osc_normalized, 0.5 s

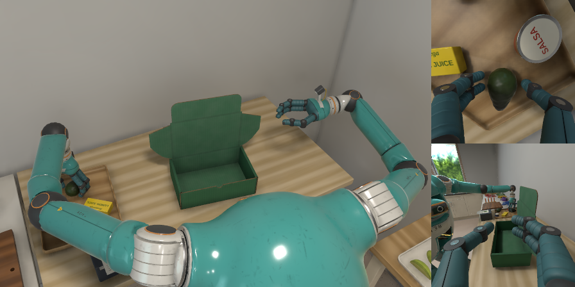R 471 -230 272, 0 100 -8, 100 0 -1, 30, tips 0 -24 145, 12 22 146, -12 23 147. L 570 455 33, 0 0 -100, 59 80 0, 62, tips 0 40 146, 12 -39 147, -12 -39 146. Base. Camera -389 269 1028, 71 -23 -67, -28 -96 3

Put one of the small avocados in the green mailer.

[0.000, 0.000, 0.000, 0.000, 0.000, 0.000, 0.53, 0.000, 0.000, 0.000, 0.000, 0.000, 0.000, 0.000, 0.000, 0.000, 0.002, -0.001, -0.015, 0.000, 0.000, 0.000, 0.17, 0.000, -0.034, 0.000, 0.000, 0.034, 0.000, 0.000, 0.034, 0.000, 0.000, 0.000, 0.000]
